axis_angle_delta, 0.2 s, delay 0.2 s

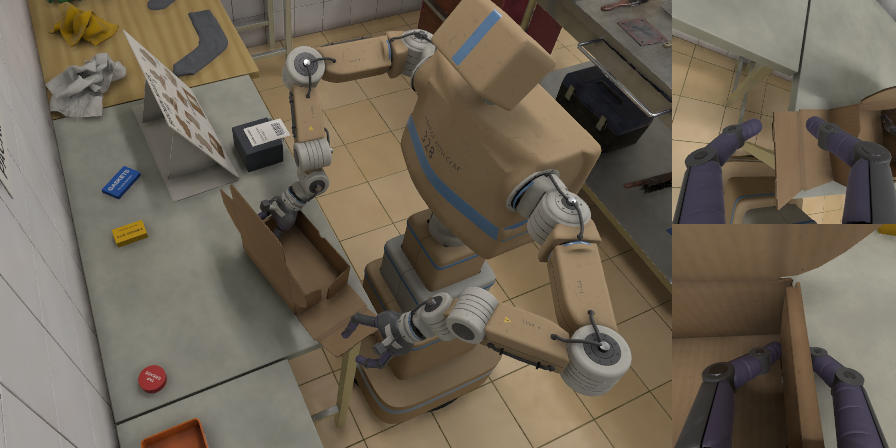R 533 -124 17, 71 5 -70, 11 -99 4, 4, tips 0 -8 145, 0 12 146. L 443 269 107, 55 -34 -76, 18 -84 51, 42, tips 0 30 146, 0 -29 147. Base. Camera 728 680 1189, -28 -53 -80, -91 42 5

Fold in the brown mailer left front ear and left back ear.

right position: -0.1 0.0 -0.4; rotation: 0.25 0.86 0.44 0.4; gripper: 0.0; thumb: 0.0 0.6 -0.3; index: 0.0 -1.6 -0.7
left position: 0.0 0.3 -0.1; rotation: 0.28 -0.61 -0.74 2.8; gripper: 4.2; thumb: 0.0 0.0 0.0; index: 0.0 0.0 -0.1
base: 0.0 0.0 0.0
